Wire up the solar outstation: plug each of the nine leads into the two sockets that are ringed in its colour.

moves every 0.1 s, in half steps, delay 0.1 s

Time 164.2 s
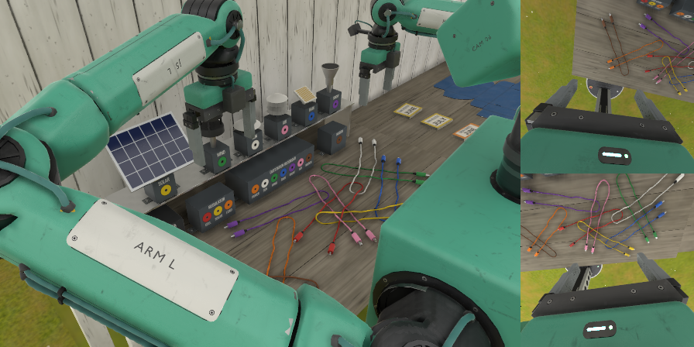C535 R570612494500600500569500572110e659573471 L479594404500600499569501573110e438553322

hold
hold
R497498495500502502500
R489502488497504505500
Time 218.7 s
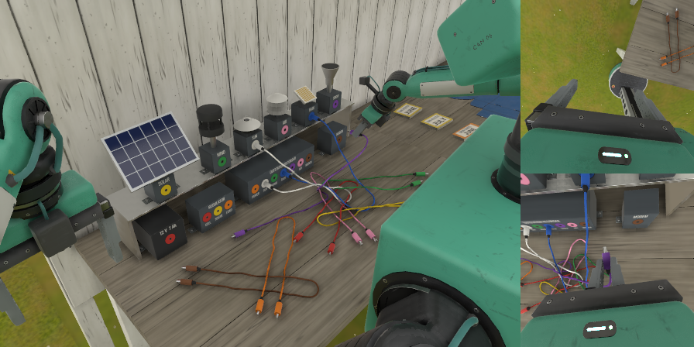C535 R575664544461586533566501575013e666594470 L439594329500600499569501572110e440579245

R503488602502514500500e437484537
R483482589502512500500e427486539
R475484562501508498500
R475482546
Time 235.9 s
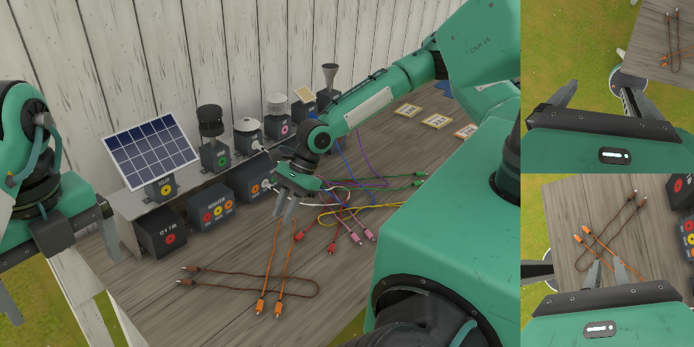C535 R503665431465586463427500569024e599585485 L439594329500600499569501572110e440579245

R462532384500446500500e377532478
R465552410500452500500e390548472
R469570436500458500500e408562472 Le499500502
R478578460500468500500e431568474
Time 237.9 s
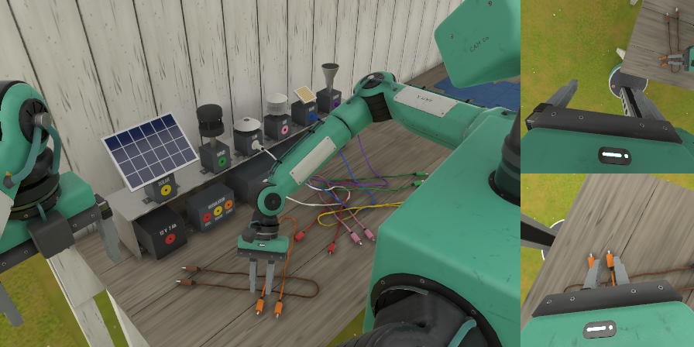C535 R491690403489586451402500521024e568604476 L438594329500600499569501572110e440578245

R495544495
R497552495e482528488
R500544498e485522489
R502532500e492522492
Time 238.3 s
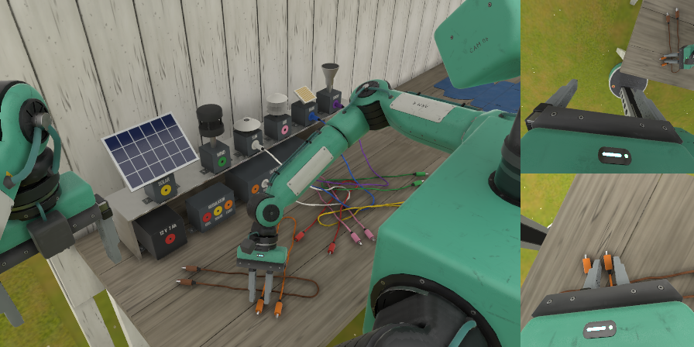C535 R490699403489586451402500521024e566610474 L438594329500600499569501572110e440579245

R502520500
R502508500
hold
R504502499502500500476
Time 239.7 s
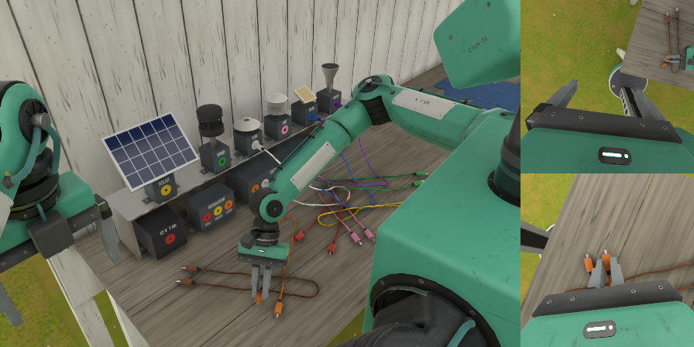C535 R491689405483587453406500534013e572599478 L438594329500600499569501572110e440578245

R524418570498564500500e577414528
R523444589500570500500e585436524
R517464601500570500500e577454518
R516482603498570500500e567474512
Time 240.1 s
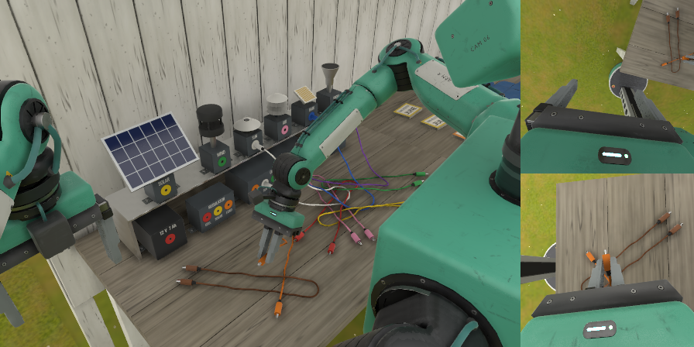C535 R495674420463586466432500574013e589584483 L439594329500600499569501572110e440578245

R514488604500570502500
R516498603500570502500
R516500603500570500500
R516504605500572500500
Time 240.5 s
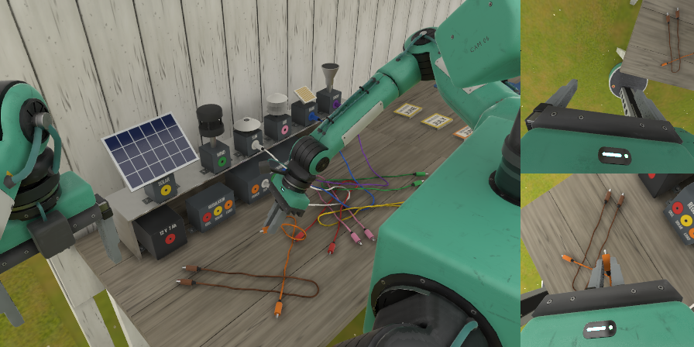C535 R498672442450586488477500597013e602584485 L438594329500600499569501572110e440578245

R515508606500570502500
R513516608500570502500e521526503
R513524608502570501500
R509540601502568501500
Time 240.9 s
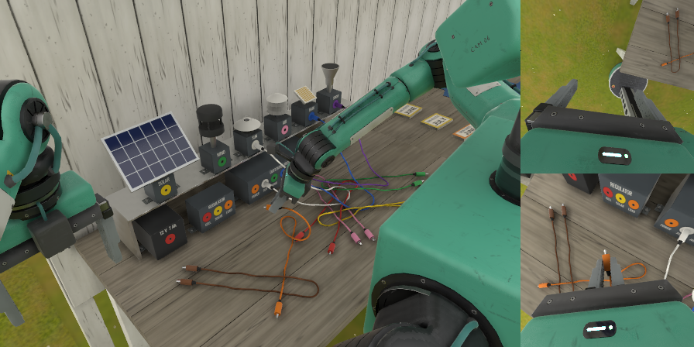C535 R501675465450585514527500596013e608590486 L439594329500600499569501572110e440578245

R505556594500564502500
R497564579500554502500
R492562564502544500500e453540495
R486548551502532500500e455528495
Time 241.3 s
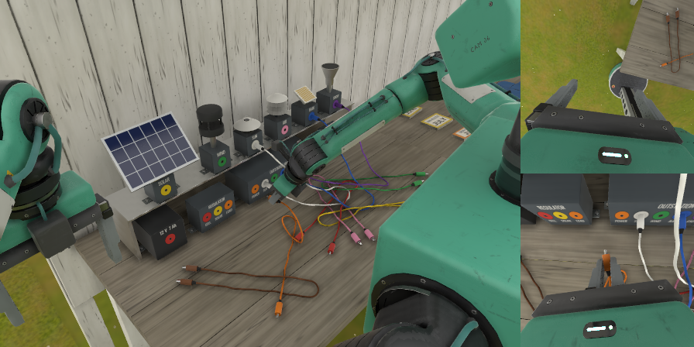C535 R501686484459585534565500576013e603600486 L439594329500600499569501572110e440578245

R485532537500518500500e464520495
R486516524500508500500
R491504515
R494498508
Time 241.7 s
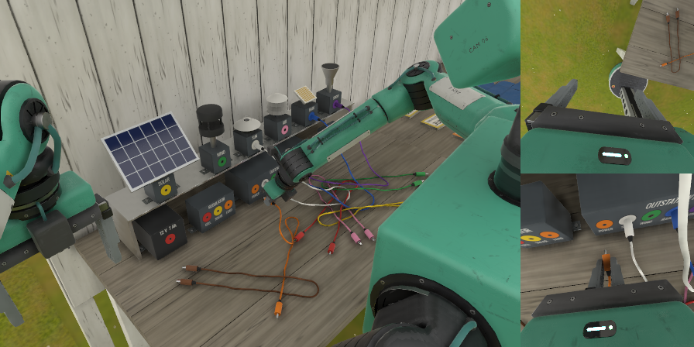C535 R497693492465585539574500567013e598603485 L438594329500600499569501572110e440578245

R497498503
hold
hold
hold
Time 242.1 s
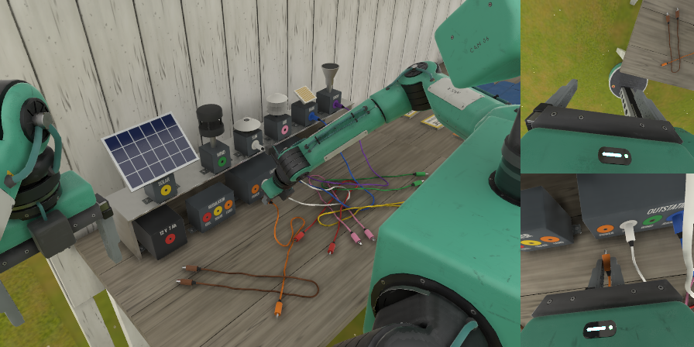C535 R497693492464585539574500567013e598603485 L438594329500600499569501572110e440578245

R492492518
R485488537
R480488536
R483494523500500502500
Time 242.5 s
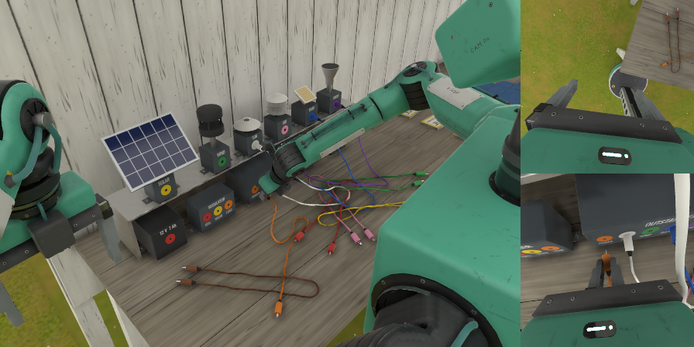C535 R494691498464585539574500567013e596602485 L439594329500600499569501572110e440578245

R487498516
R491500513e485496498
R491498513503500503500
R487498514
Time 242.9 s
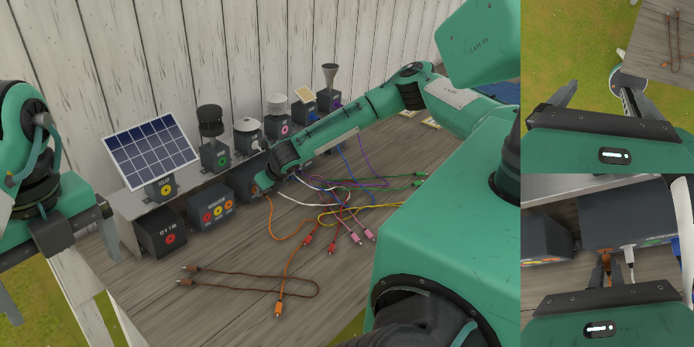C535 R491691501464584540574500567013e594602484 L439594329500600499569501572110e440578245

R487498516497500497500
R487498516489500490500
R487500516500500500500
R489502513514500513500
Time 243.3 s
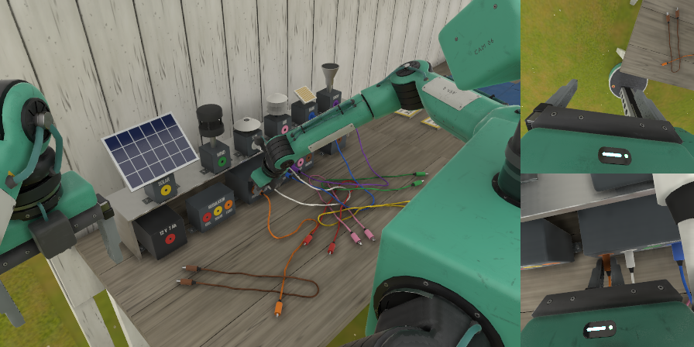C535 R490691502467587537574500567013e591601484 L439594329500600499569501572110e440578245

R489502515509500510500
R491500513498500499500e487494497
R496500507500500500500e489492499
R502500500508500506500
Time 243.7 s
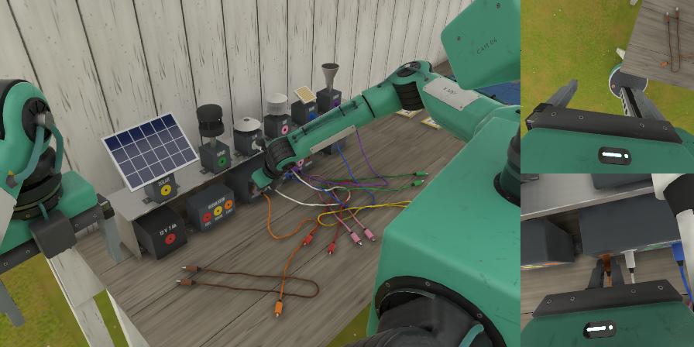C535 R490691502465585539574500567013e591601484 L439594329500600499569501572110e440578245

R503500497506500509500
hold
R501498498
hold
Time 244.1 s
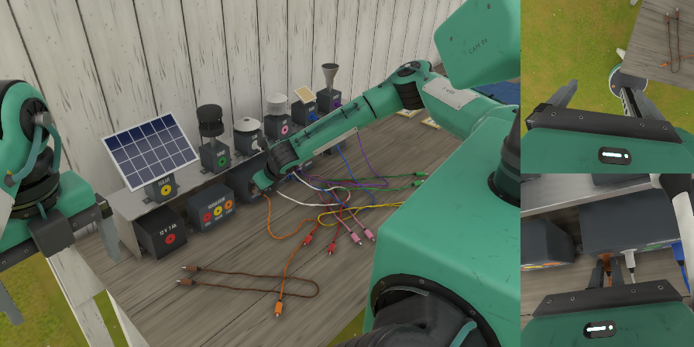C535 R490691502462583541574500567013e593601484 L439594329500600499569501572110e440578245

hold
hold
R501498498500500500511
hold
hold
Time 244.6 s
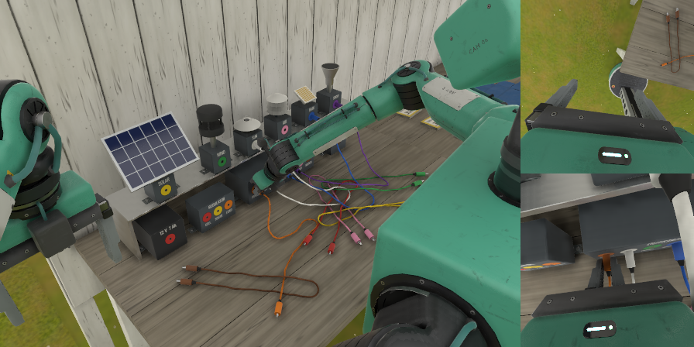C535 R490691502463583541574500567024e593601484 L439594329500600499569501572110e440578245

hold
R510488491500498500500
R521470476500496500500
R532450457500486500500
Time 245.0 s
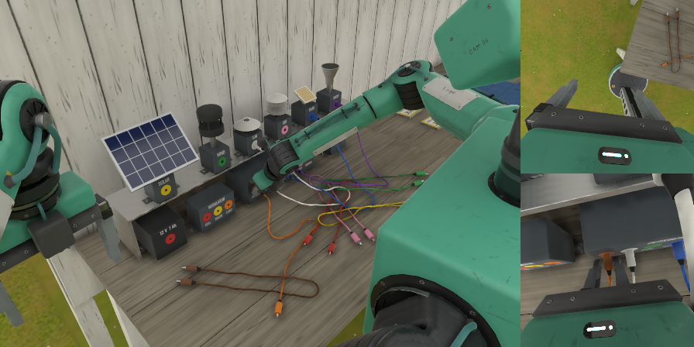C535 R491690500462583541574500568024e595600485 L438594329500600499569501572110e440578245

R538440437500470500500e552460509
R537438420500454500500e559452506
R535440404498442499500
R531452395497436497500
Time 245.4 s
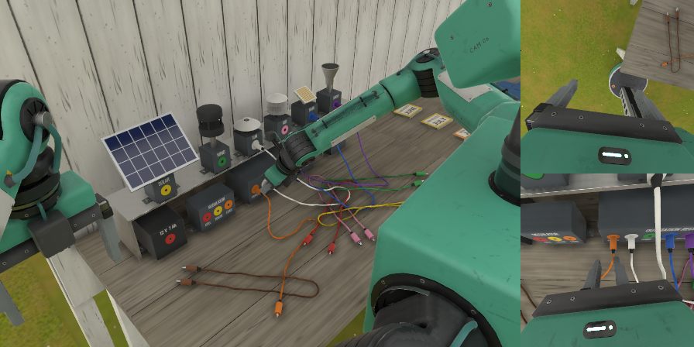C535 R498678486453583530555500584024e608591486 L439594329500600499569501572110e440578245

R524466393498434499500
R520478392500432498500e512466497
R516484391500432498500
R512490394499432496500e489484499
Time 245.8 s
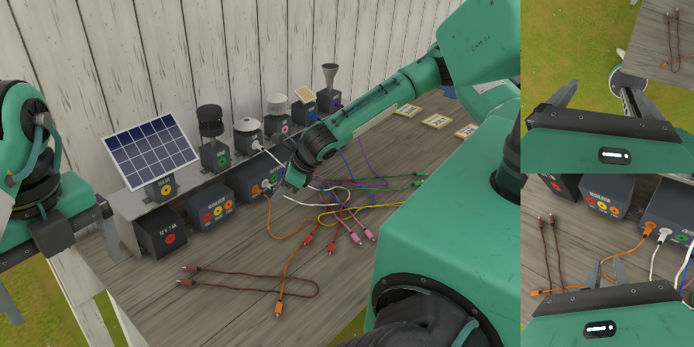C535 R503671464446584506510500600024e612584486 L439594329500600499569501572110e440578245

R512494394499432496500e488502501
R513496396500434498500e473500499
R513498396500434498500
R513500396500432498500
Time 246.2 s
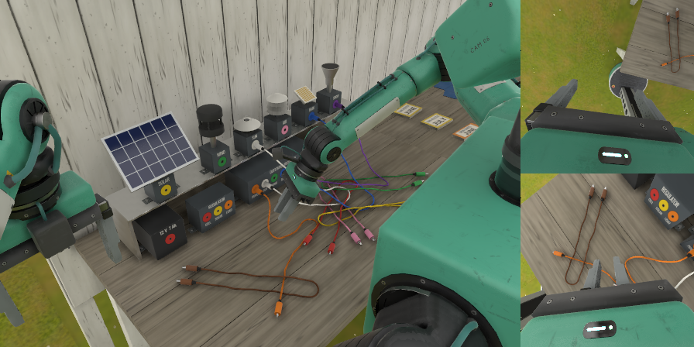C535 R505670442451585481462500593024e608583486 L439594329500600499569501572110e440578245

R512500392500432498500
R512506392500434500500
R509510390500434500500e423522491
R501524399500436500500e410526486
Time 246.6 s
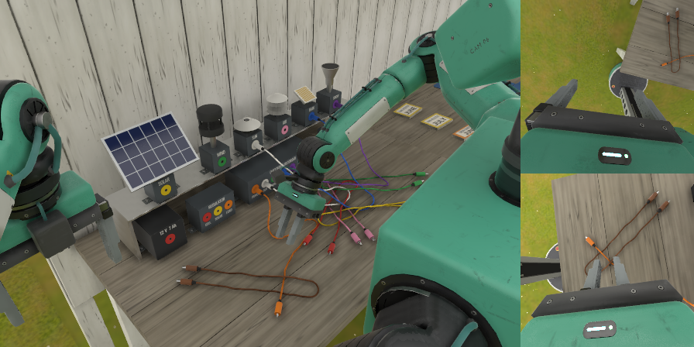C535 R507671419467586461423500564024e595586485 L439594329500600499569501572110e440578245

R487542417502440500500
R481556441502450500500
R481564466500460500500
R487558483500474502500
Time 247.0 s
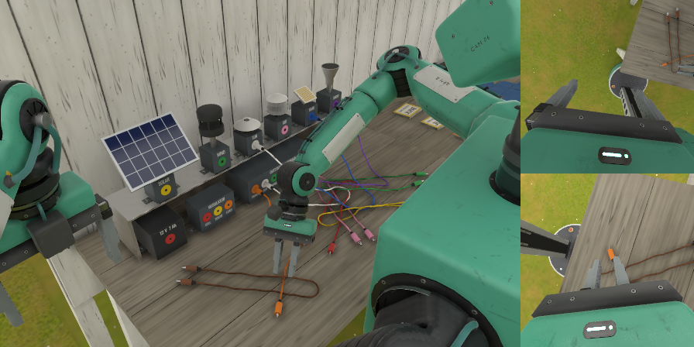C535 R503681403486587452404501528024e577596480 L438594329500600499569501572110e440578245

R495546489500486502500
R500530494e482516492
R501514498e491504496
hold
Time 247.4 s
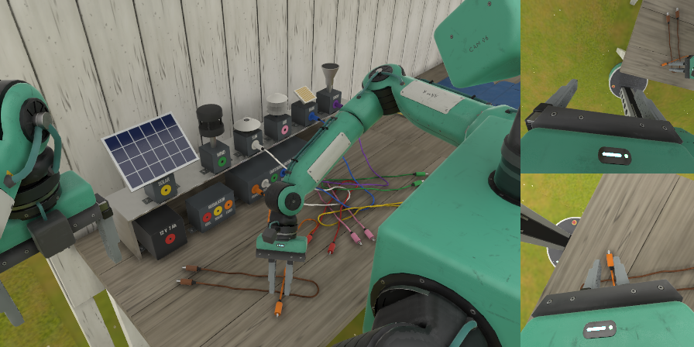C535 R502690401491587451402500519024e573601479 L439594329500600499569501572110e440578245

R502498500500500500500
hold
hold
R500520498
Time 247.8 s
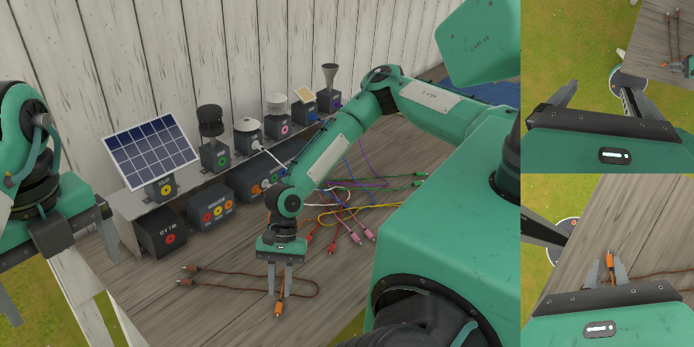C535 R502690401491587451402500519024e573601479 L438594329500600499569501572110e440578245

R497544495
R499552494500502500500
R500544498
R502532500
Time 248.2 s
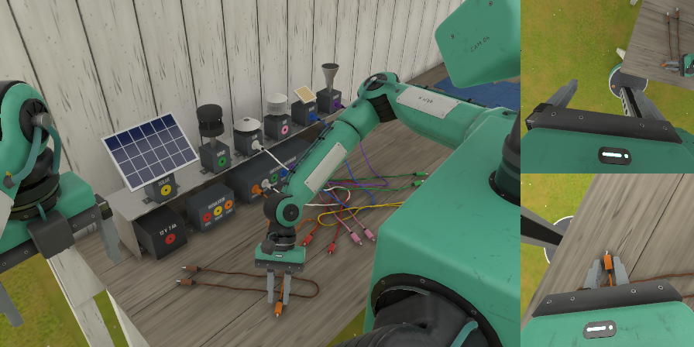C535 R501698400491587451402501520024e571608477 L438594329500600499569501572110e440578245

R502520500e493510496
R504508499
hold
R502502500500500500476
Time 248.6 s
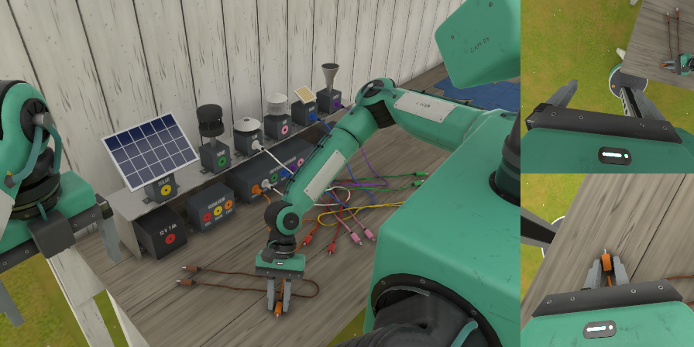C535 R501702400490587451402500520024e570609477 L439594329500600499569501572110e440578245

hold
hold
hold
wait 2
R503472503500504500500
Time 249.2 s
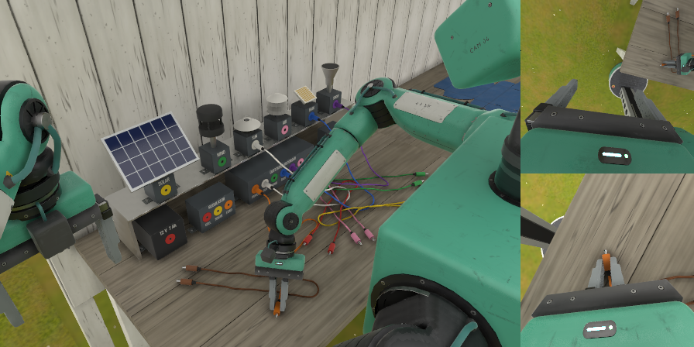C535 R500702400490587451402500520013e570609476 L438594329500600499569501572110e440578245

R501444510500510500500
R490428527500528500500e527446518
R484434543500546500500e535446518
R478450561500560500500e539448517 Le497502503
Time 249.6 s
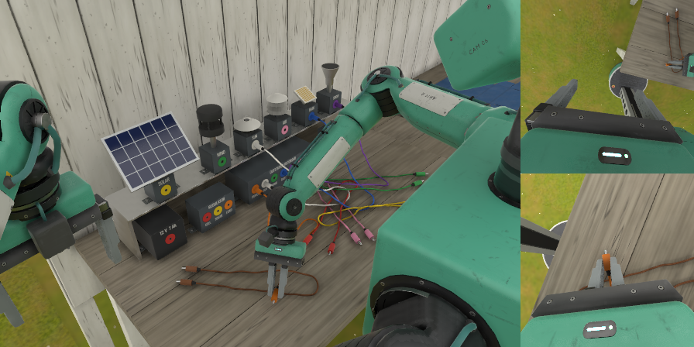C535 R498690406481587454408500538013e576599480 L438594329500600499569501572110e440578245

R475468572498566500500e532450512
R476482576498568500500e529462509
R474486575500568500500e522472507
R477494572500568500500
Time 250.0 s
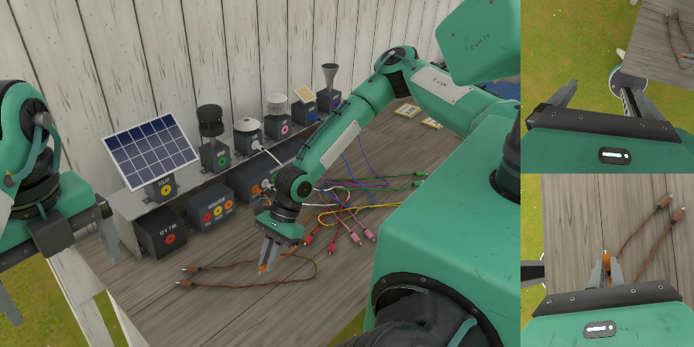C535 R493685421461586467436501577013e582591482 L438594329500600499569501572110e440579245

R478492574500570502500
R481498573500570502500
R481498573500570502500
R481500573500570502500
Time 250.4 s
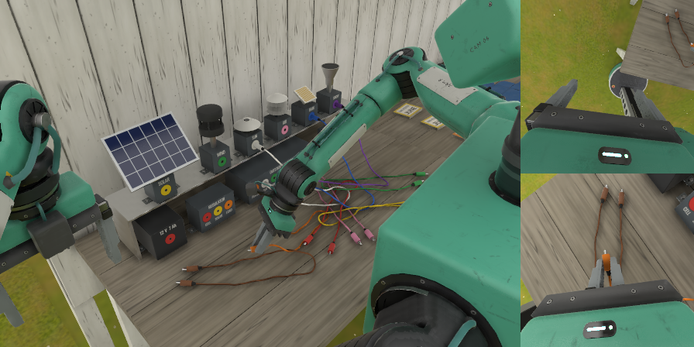C535 R488684437450586490481500598013e588595483 L439594329500600499569501572110e440579245

R482502575500570500500e502536500
R482502575500568500500e491530496
R482504577502568501500e482524494
R484510576502566501500e475524492
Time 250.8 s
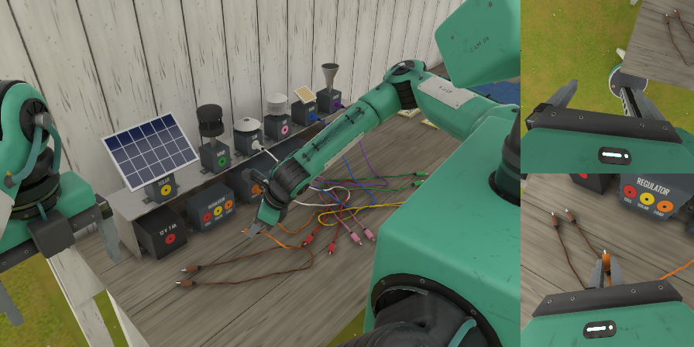C535 R484685453451586516531500595013e587602483 L438594329500600499569501572110e440579245

R486514574500564502500
R488522565500556502500
R488526559502546501500
R486524549502532500500
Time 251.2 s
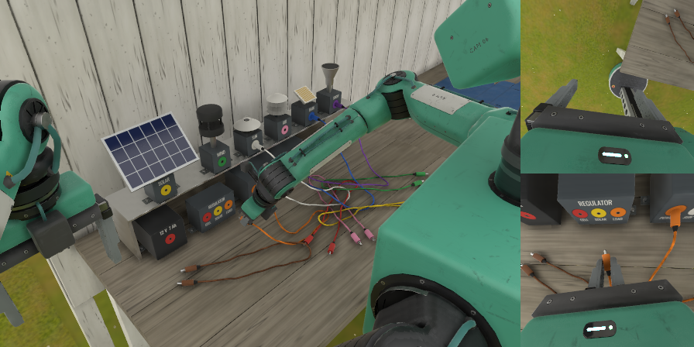C535 R480690467461585535567500574013e582608481 L438594329500600499569501572110e440579245

R483518539500522500500e472514488
R484508527e477504491
R489502515
R496498507
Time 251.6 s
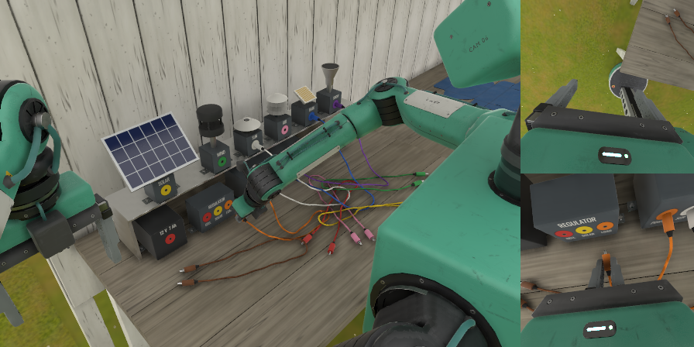C535 R477693474465585539574500567013e578609479 L438594329500600499569501572110e440579245

R499498504
R500498502
hold
hold
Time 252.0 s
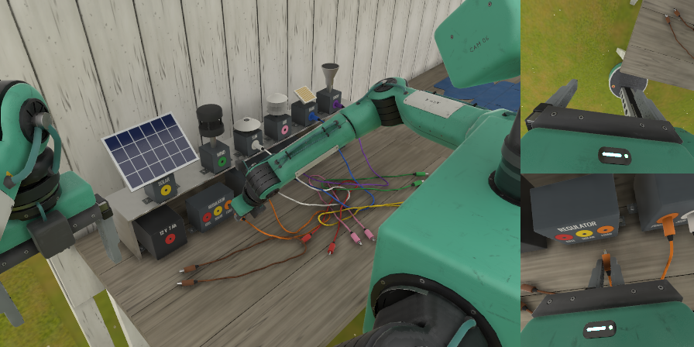C535 R476693474465585538574500568013e578609479 L438594329500600499569501572110e440579245

hold
R494492518500502500500
R488488534
R484490535
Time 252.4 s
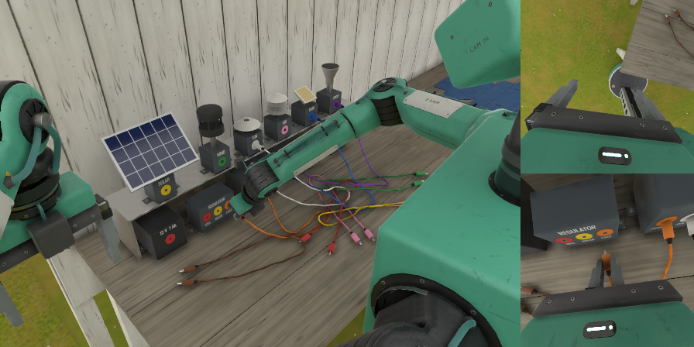C535 R475691478465585539574500567013e577609479 L438594329500600499569501572110e440579245

R486496524
R487498516
R491498513500500502500
R491498513503500503500
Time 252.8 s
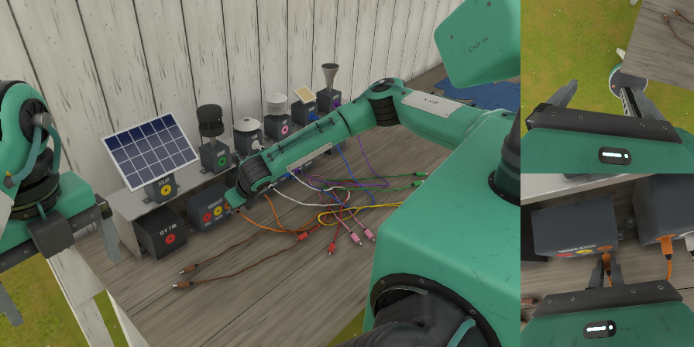C535 R471691482465585539574500567013e576609479 L438594329500600499569501572110e440579245

R489498515503500505500e486502495
R487498516497500497500e480494493
R488498518489500490500e475490492
R488500518500500500500e488502495
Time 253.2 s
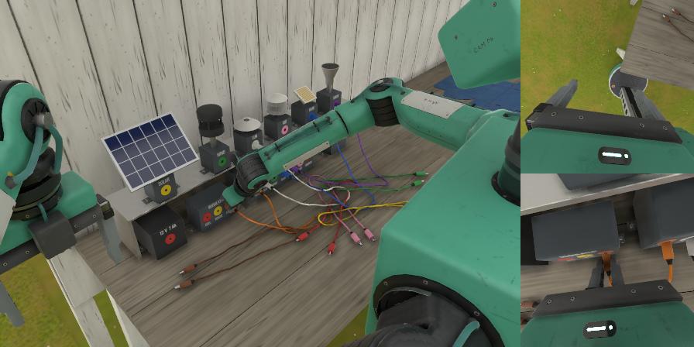C535 R470691484468588536574500567013e573608478 L439594328500600499569501572110e440579245

R489502515514500513500e502508500
R491502515508500508500
R491500515498500499500
R498500507500500500500
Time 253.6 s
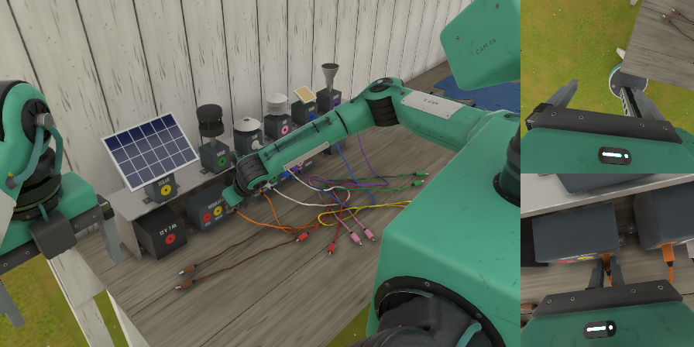C535 R470691484466586538574500567013e573608478 L439594328500600499569501572110e440579246

R502500501506500509500
R504500499506500509500
R504498499
R502498500502500501500
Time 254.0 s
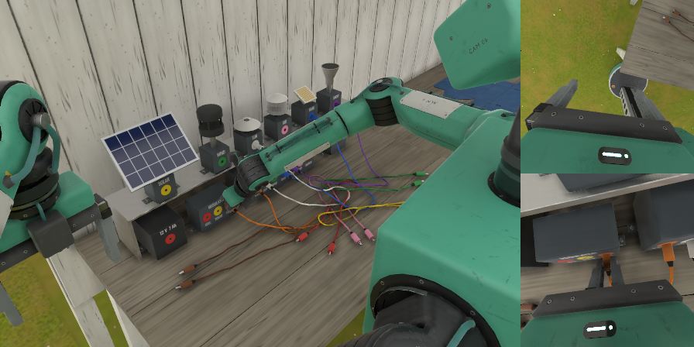C535 R470691484464584540574500567013e574609478 L438594329500600499569501572110e440579246

hold
hold
R502498500500500502511
hold
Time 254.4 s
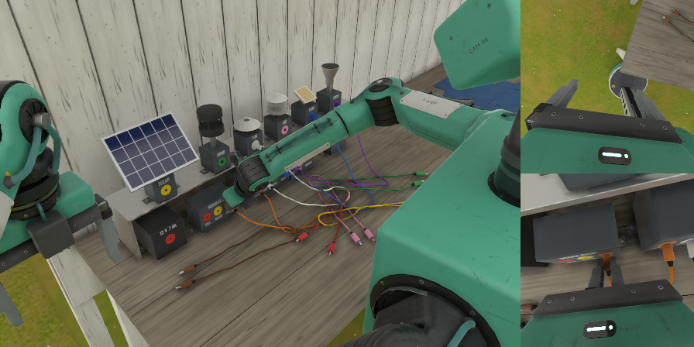C535 R470691484463584540574500567019e574609478 L438594329500600499569501572110e440579245

hold
R504498499500500500500
R505494497
R512476482500496500500
